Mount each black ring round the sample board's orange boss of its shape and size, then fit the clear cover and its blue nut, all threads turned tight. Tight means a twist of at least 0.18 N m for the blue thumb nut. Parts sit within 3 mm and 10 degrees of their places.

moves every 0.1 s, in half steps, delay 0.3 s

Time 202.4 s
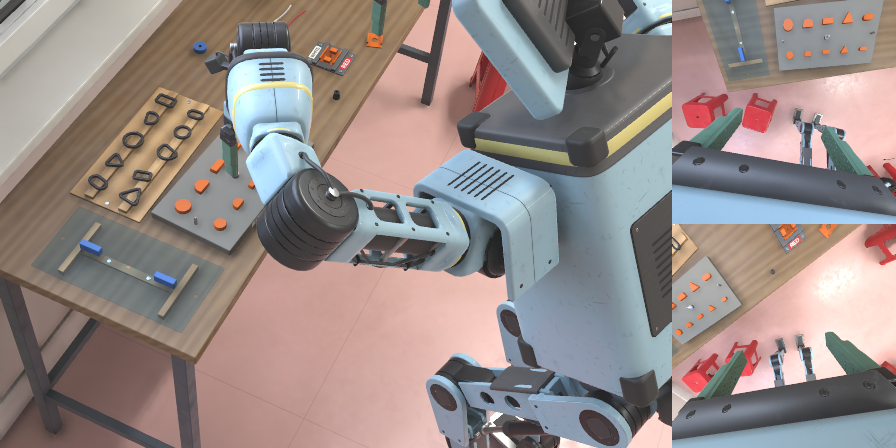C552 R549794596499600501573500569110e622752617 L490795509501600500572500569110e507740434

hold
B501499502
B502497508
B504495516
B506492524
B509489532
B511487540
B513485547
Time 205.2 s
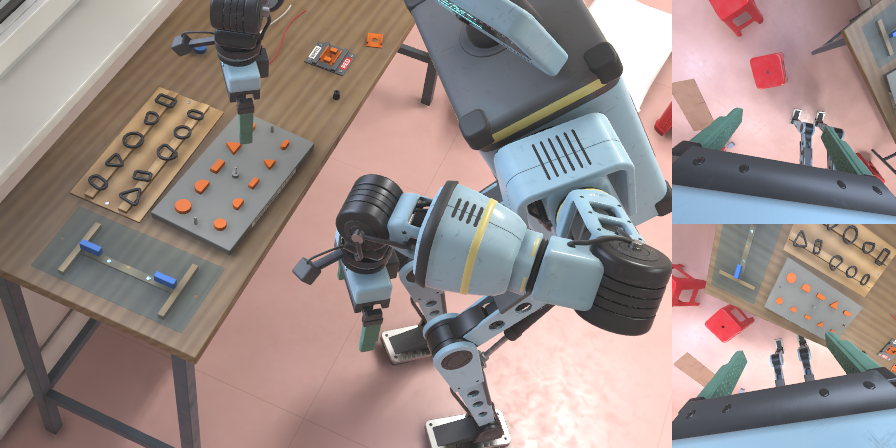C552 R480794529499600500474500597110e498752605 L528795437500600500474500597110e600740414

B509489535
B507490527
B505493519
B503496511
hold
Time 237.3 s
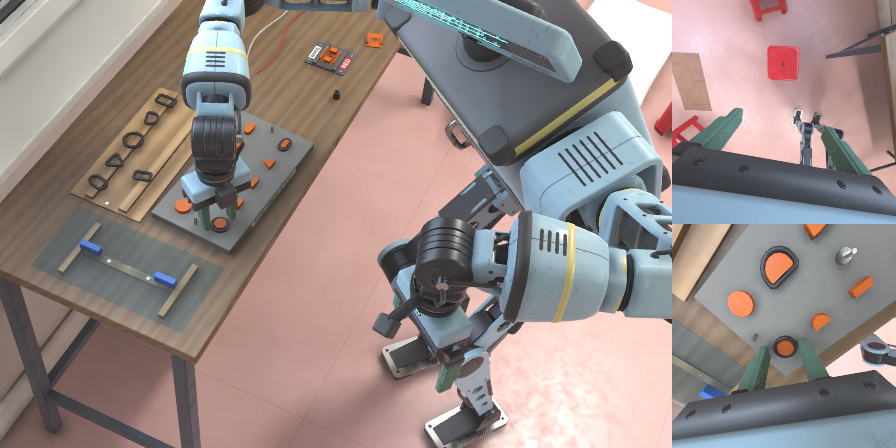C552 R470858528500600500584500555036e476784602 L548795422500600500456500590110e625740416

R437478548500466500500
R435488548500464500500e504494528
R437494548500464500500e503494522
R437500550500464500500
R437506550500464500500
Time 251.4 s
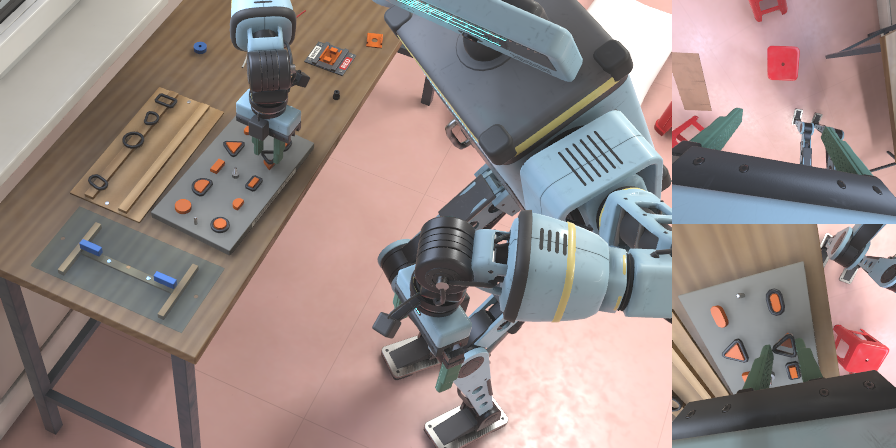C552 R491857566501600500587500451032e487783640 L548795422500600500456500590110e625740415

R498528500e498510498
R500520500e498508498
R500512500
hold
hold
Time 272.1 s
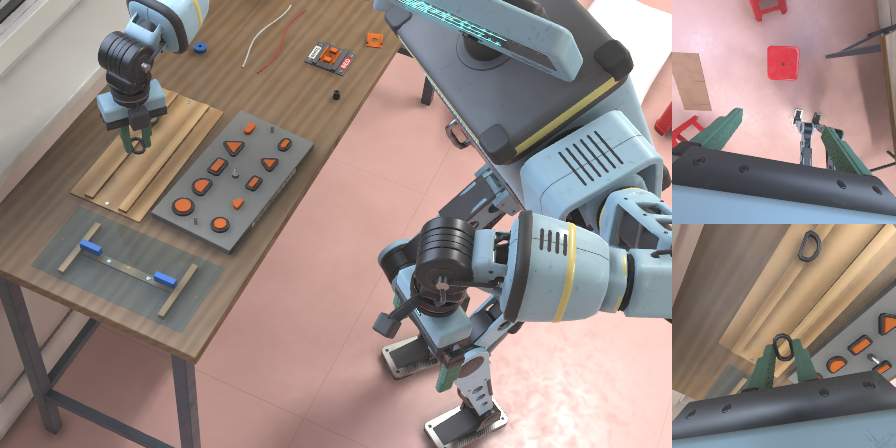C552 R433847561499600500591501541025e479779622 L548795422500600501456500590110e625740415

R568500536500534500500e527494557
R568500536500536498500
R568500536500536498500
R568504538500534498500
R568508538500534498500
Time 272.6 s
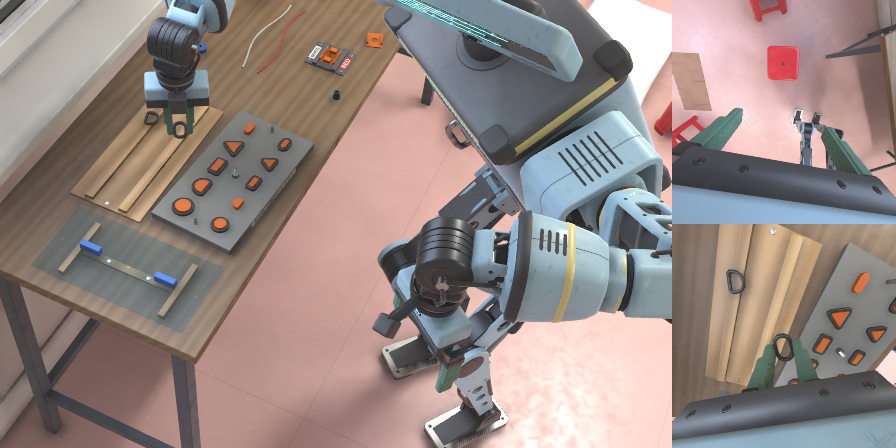C552 R454847572499600500600501506025e488778642 L548795422500600501456500590110e625740415

R568512536502534500500
R566518534502534500500
R562526533500534498500e534508538
R546534525500532498500
R529536516500528500500
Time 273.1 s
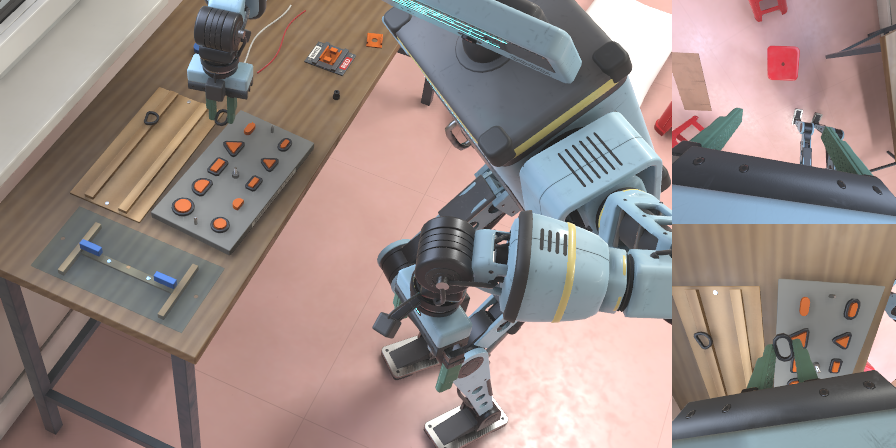C552 R472849583500600500596500473025e498781655 L548795422500600501456500590110e625740416

R514526507500516500500
hold
hold
hold
hold
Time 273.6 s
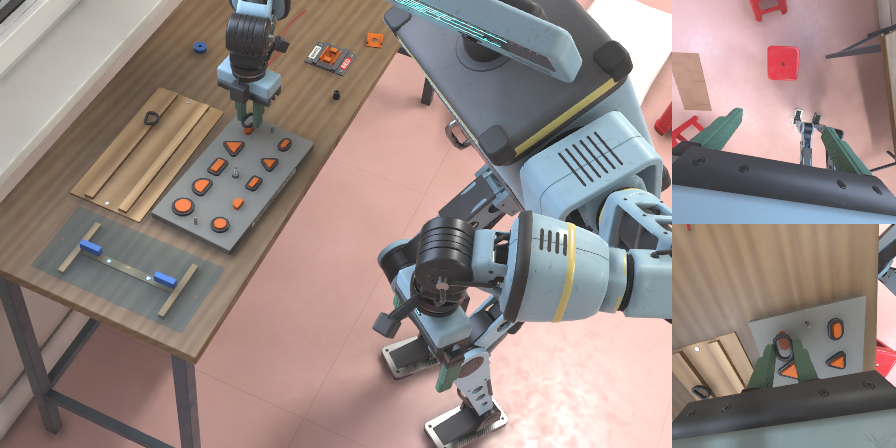C552 R481856588500600500588500452025e502783660 L548795422500600500456500590110e625740415

R498514500
R498528500
R500530500
R500522502
R500512500
hold
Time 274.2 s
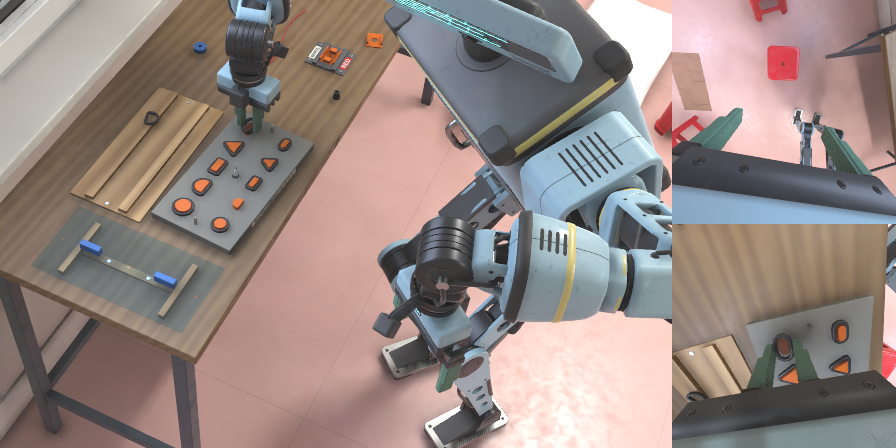C552 R481860587500600500588500452025e501784659 L548795422500600500456500590110e625740415

R500502500
hold
R500502500500500500510
R500502500500500500507
hold
hold
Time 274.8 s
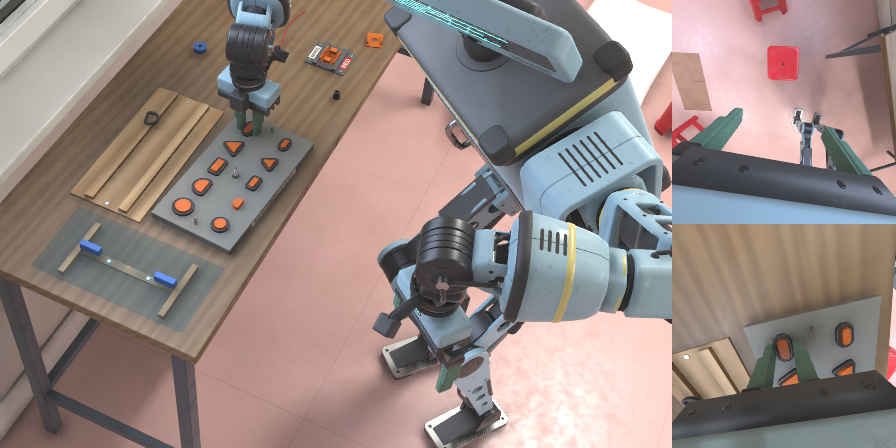C552 R481862587500600500588500452026e501785659 L548795422500600500456500590110e625740415

R500494500
R492470500500496500500
R478444501500492500509
R450438505500488500500
R424448510500486500500
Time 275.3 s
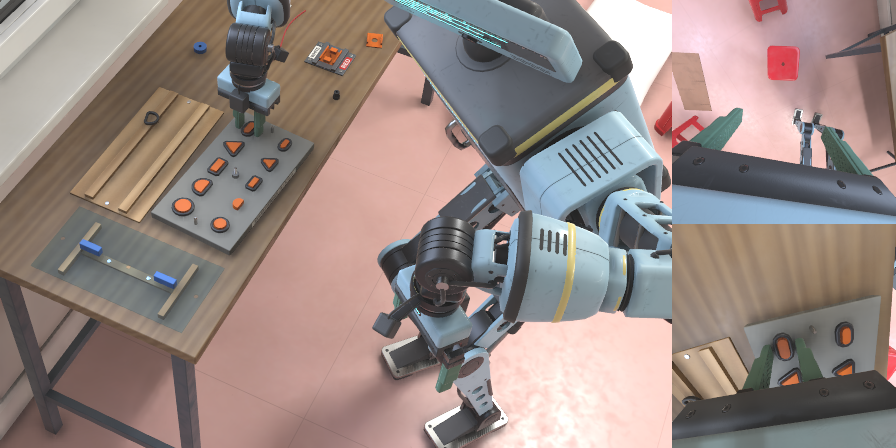C552 R480860588500600500588500453032e501784659 L548795422500600500456500590110e625740415

R408466511500484500500e481480481
R402482512500482500500
R401494512500482500500
R403504514500484502500
R403516514500484502500
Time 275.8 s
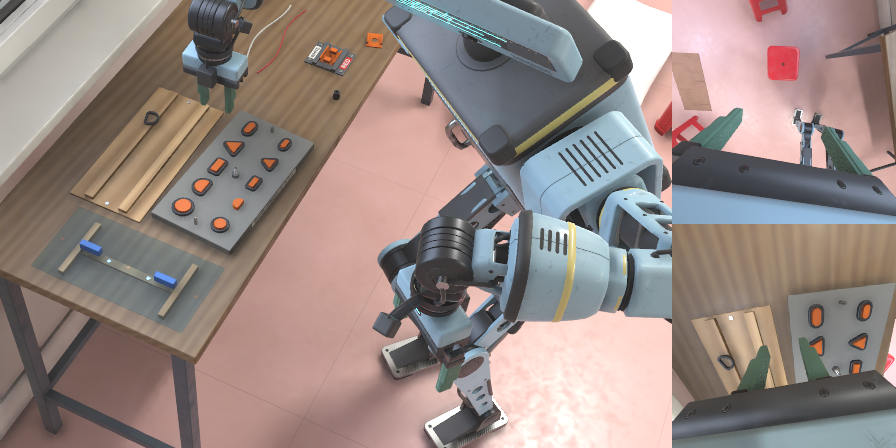C552 R463848590500600500593500464041e499780657 L548795422500600500456500590110e625740415

R409526513500484502500
R430538510500486502500
R454542505500488502500
R480528503
hold
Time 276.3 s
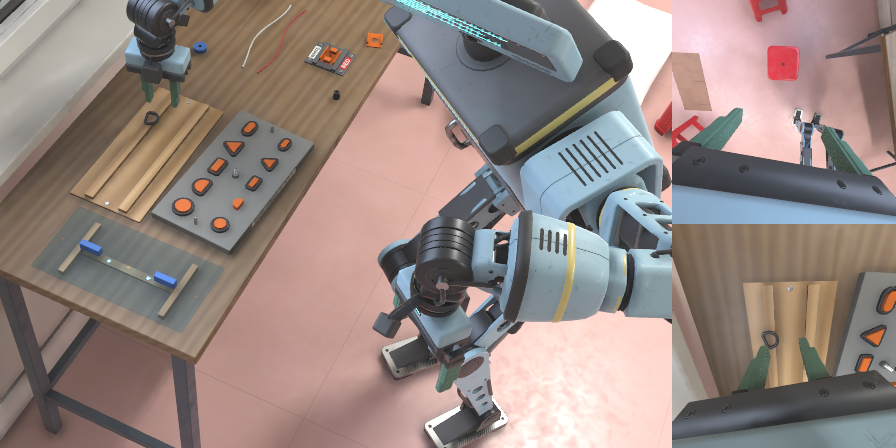C552 R436853593500600500598500480041e490781645 L548795422500600500456500590110e625740415

hold
R500500500
R500504500502498500500
R500518498502494500500
R500532496500490500500
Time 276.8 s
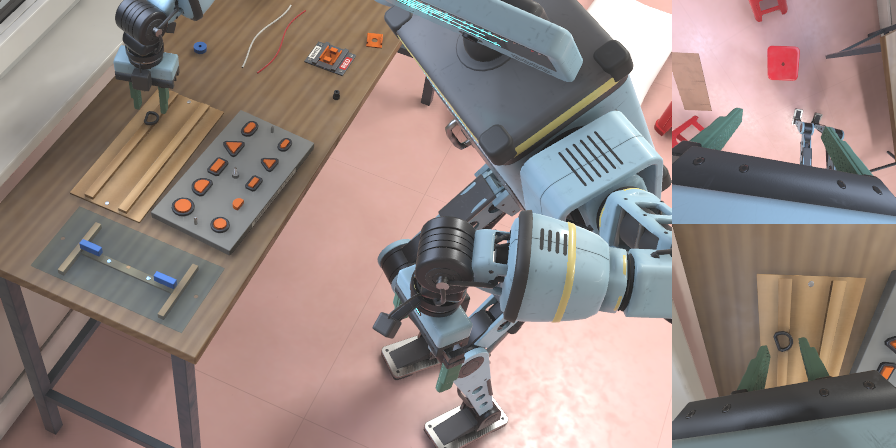C552 R433856593500600500598500483041e489783644 L548795422500600500456500590110e625740415

R500534498
R500526500
R502514500
R500504500
R500500500e500492500
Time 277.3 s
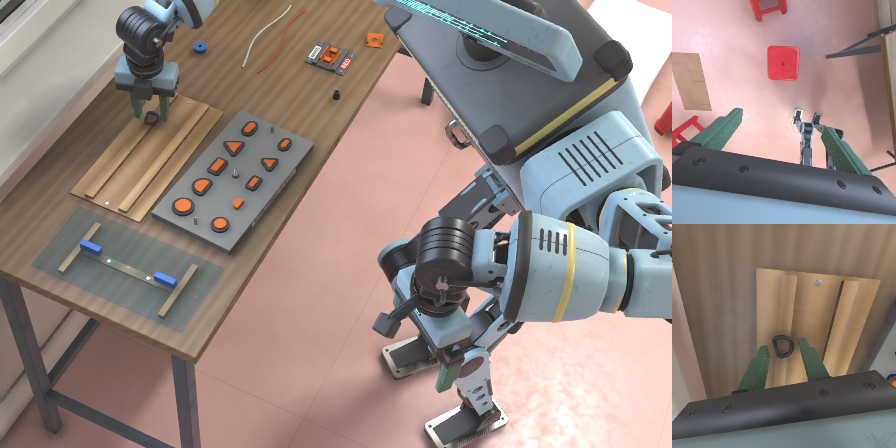C552 R433862593500600500599500488041e488785642 L548795422500600500456500590110e625740415

R500500500500500500480
hold
hold
hold
hold
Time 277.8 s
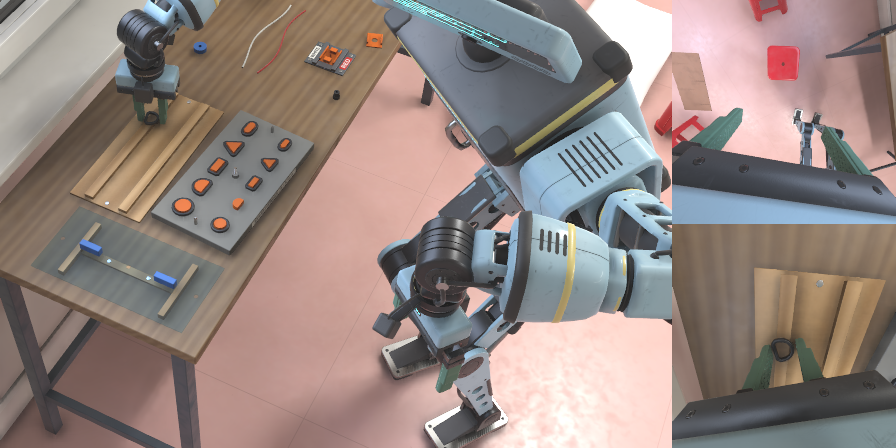C552 R433863593500600500599500488027e488784642 L548795422500600500456500590110e625740416

R502500500500500500493
R502500500500500500504
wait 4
R502486498500490500500
R502474498500480500500
R502472498500470500500
R504480496500466498500
R506482494500464498500
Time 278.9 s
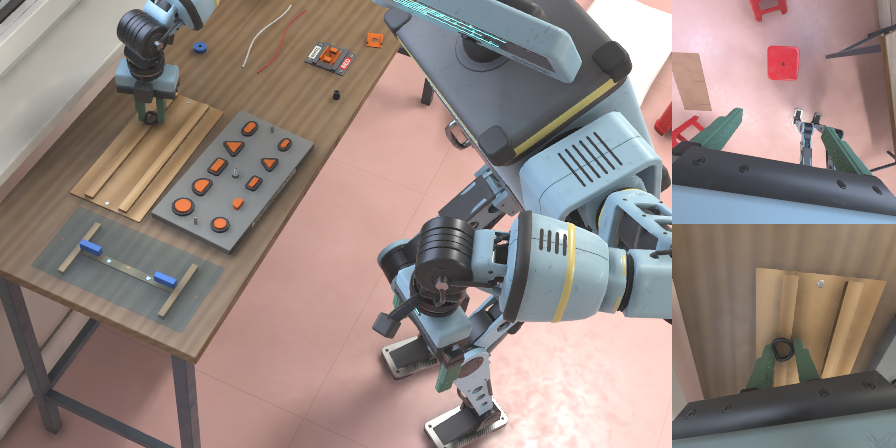C552 R433861593499600500600501493027e488784642 L548795422500600500456500590110e625740416

R508482492500464500500
R509480487500464500500
R513480483500464500500
R517480479500464500500
R519480479500464500500
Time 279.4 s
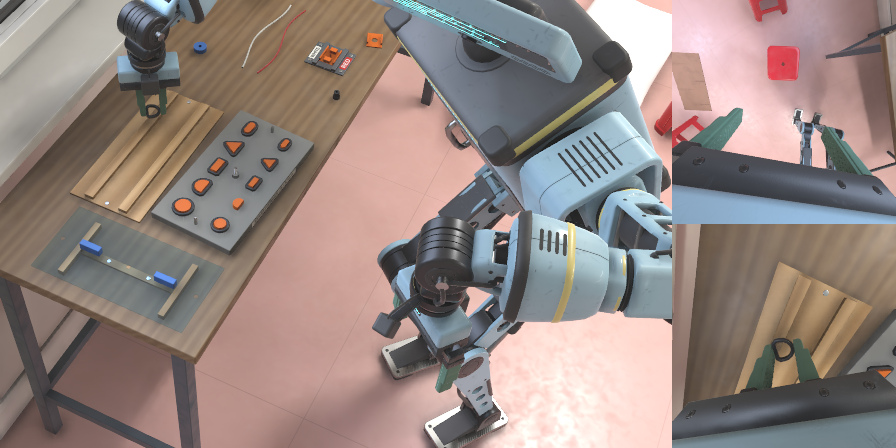C552 R434856591500600500598500522027e488782643 L548795422500600500456500590110e625740416

R521480475500462500500e498488496
R522482473500462498500e498484494
R524484469500464498500
R526488466498464500500
R528492466498464500500
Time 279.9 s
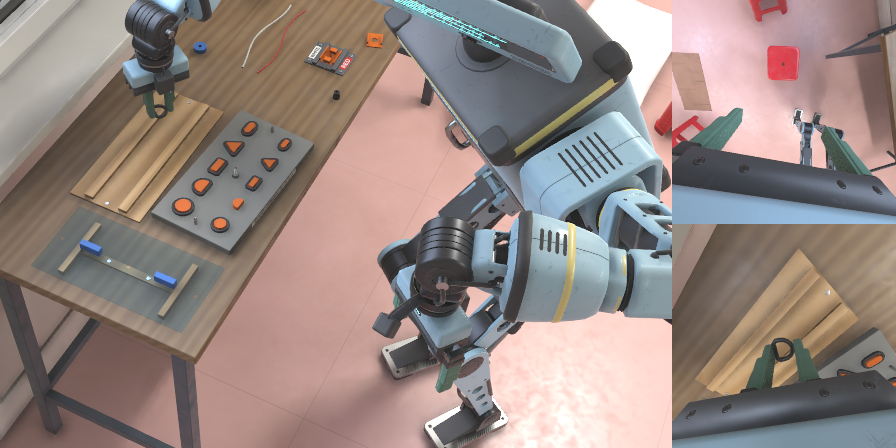C552 R440850585499600501582500557027e488779643 L548795422500600500456500590110e625740415

R528490466500464500500
R530492464500464498500
R532496462500464498500
R532500462500464500500
R532500462500462500500
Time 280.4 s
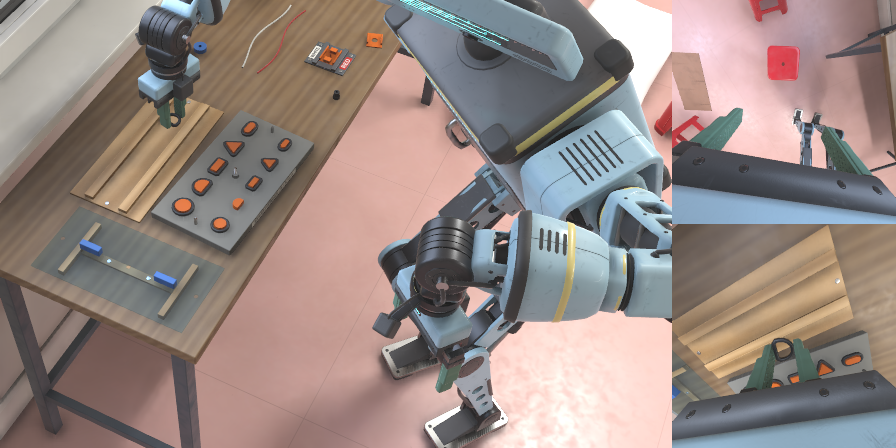C552 R447847576499600500557500582027e487779640 L548795422500600500456500590110e625739415

R532500462500462498500
R534500460500464498500
R534500460500464500500e489490475
R532500460498464500500
R530500462498464500500
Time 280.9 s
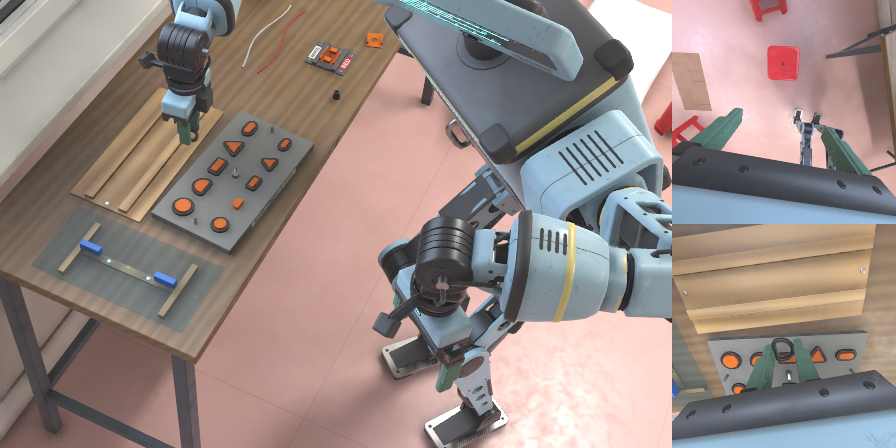C552 R455847567500600500528500596027e485779636 L548795422500600500456500590110e625739415

R532502462500464500500
R530504464500464500500
R530504464500464500500
R528506466500464500500
R528508468500462498500
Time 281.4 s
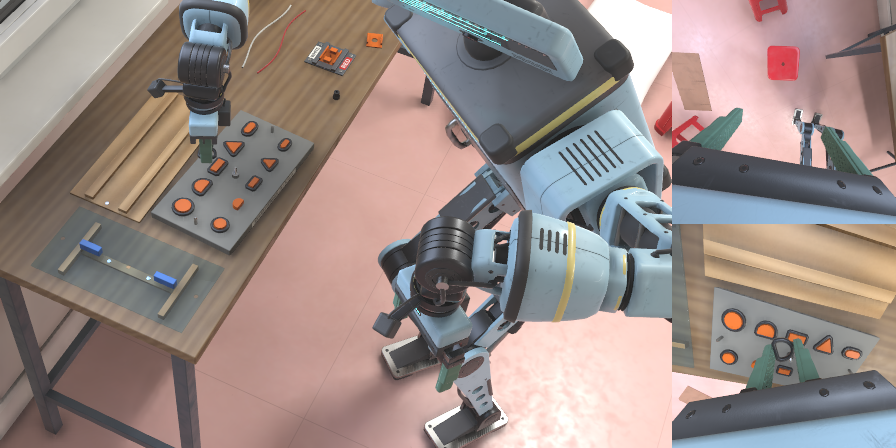C552 R464847556500600500494500600027e482777629 L548795422500600500456500590110e625739415

R524510471500464498500
R522512473498464500500
R521512475498464500500e495498478
R517512479500464500500
R515514481500464500500
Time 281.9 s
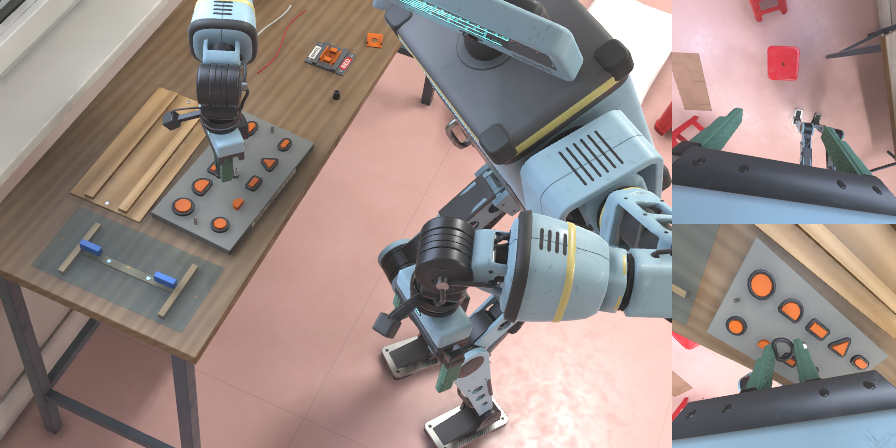C552 R472849546500600501457500590027e479779620 L548795422500600500456500590110e625739415

R513518485500464500500
R509516487500462500500
R508516492500464500500
R504516496498464500500
R502514498498466500500
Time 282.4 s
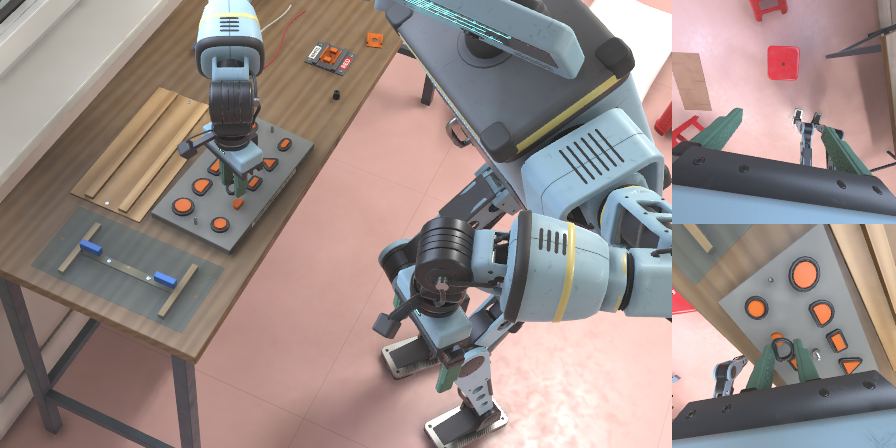C552 R477853541500600500428500570027e478780615 L548795422500600500456500590110e625739415

R502510500500480500500
hold
hold
R500498500500500500500
R500502500
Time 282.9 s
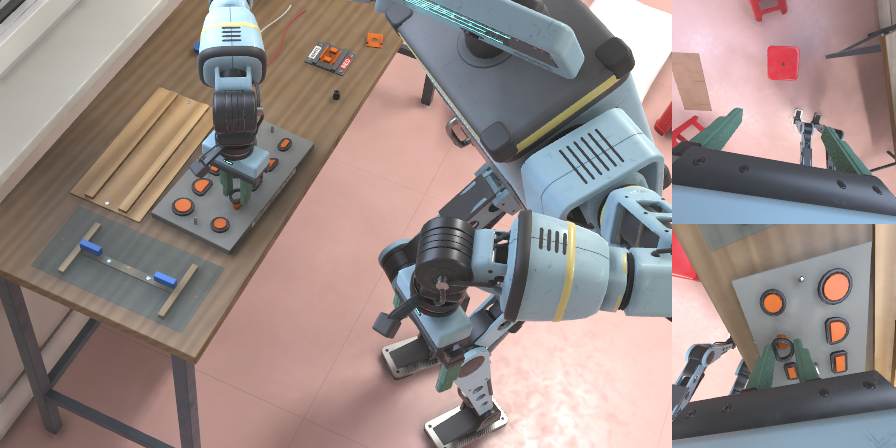C552 R478857540500600500412500548027e478782614 L548795422500600500456500590110e625739415

R500512500
R500524500500498500500
R500526500
R500520500
R500510500
hold
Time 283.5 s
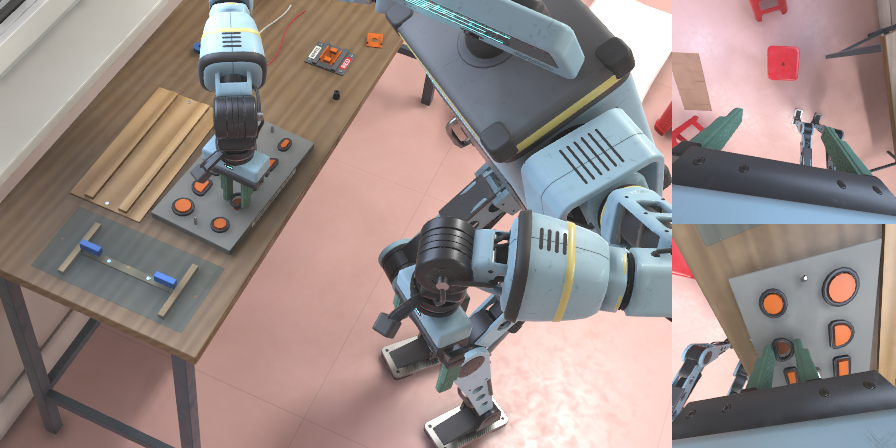C552 R478861540500600500412500547027e478784614 L548795422500600500456500590110e625739415

hold
R500500500500500500510
R500500500500500500507
hold
hold
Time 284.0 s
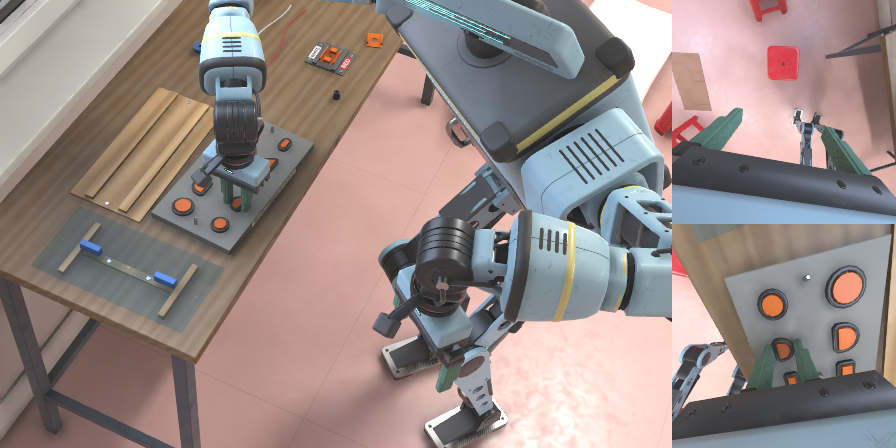C552 R478862540500600500412500547028e478785613 L548795422500600500456500590110e625739415

R500498500500502500500
R498484500500508500500
R498470500500516500500
R500474498500526500500
R500484496500534500500
